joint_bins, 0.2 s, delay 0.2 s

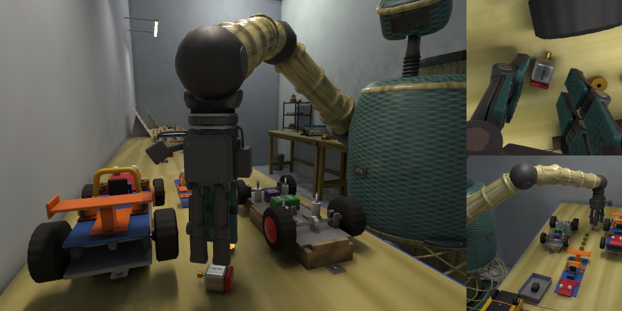R joints 125 -17 55 66 -37 -71 84, 716 361 70, 0 0 -100, -38 -93 0, 43. Torso joints 402. Camera 758 681 246, -21 -96 -18, -98 21 0

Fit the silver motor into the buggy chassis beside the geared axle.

124 128 128 129 125 130 130 90 129
